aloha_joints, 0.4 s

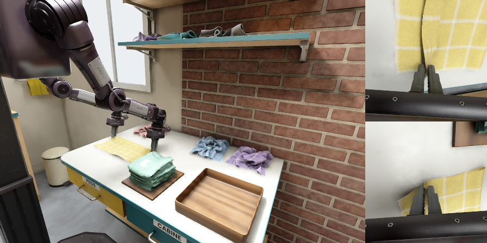R joints 24 -4 -4 45 1 -84 -85, 482 -169 27, -28 0 -96, -96 0 28, 6. L joints 24 -1 -2 44 -11 -84 -77, 484 195 27, -28 0 -96, -96 0 28, 6. Torso joints 944. Base. Camera -233 -840 530, 79 52 -32, 55 -83 1
[0.425, -0.010, -0.037, 0.773, -0.191, -1.471, -1.349, 0.05, 0.417, -0.065, -0.078, 0.779, 0.015, -1.473, -1.481, 0.05, 0.944, 0.000, 0.000, 0.000]

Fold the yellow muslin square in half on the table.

[0.371, 0.004, -0.070, 0.868, -0.185, -1.384, -1.332, 0.22, 0.359, -0.071, -0.095, 0.876, 0.119, -1.388, -1.564, 0.22, 0.943, 0.000, 0.000, 0.000]
